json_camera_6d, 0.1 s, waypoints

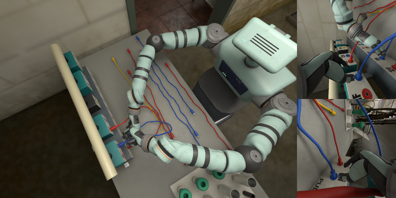R -101 173 814, -55 63 54, 50 77 -39, 12, tips 13 22 104, 13 57 105, 6 37 62. L -92 171 656, -63 51 59, 49 85 -21, 12, tips 12 -22 105, 13 -56 105, 5 -37 62. Base. Camera 912, -2 -34 -94
{"right": {"position": [-0.101, 0.173, 0.814], "rotation": [0.669, -0.051, 0.742, 0.496, 0.774, -0.394], "gripper": 0.012, "thumb": [0.013, 0.022, 0.104], "index": [0.013, 0.057, 0.105], "middle": [0.006, 0.037, 0.062]}, "left": {"position": [-0.092, 0.171, 0.656], "rotation": [0.606, -0.160, 0.779, 0.492, 0.845, -0.209], "gripper": 0.012, "thumb": [0.012, -0.022, 0.105], "index": [0.013, -0.056, 0.105], "middle": [0.005, -0.037, 0.062]}, "base": [0.000, 0.000, 0.000]}

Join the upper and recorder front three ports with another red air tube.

{"right": {"position": [-0.099, 0.169, 0.810], "rotation": [0.674, -0.058, 0.736, 0.496, 0.775, -0.393], "gripper": 0.012, "thumb": [0.013, 0.023, 0.104], "index": [0.013, 0.057, 0.105], "middle": [0.006, 0.037, 0.062]}, "left": {"position": [-0.084, 0.172, 0.654], "rotation": [0.609, -0.164, 0.776, 0.492, 0.845, -0.208], "gripper": 0.012, "thumb": [0.012, -0.021, 0.104], "index": [0.012, -0.057, 0.106], "middle": [0.005, -0.037, 0.062]}, "base": [0.001, 0.000, 0.000]}
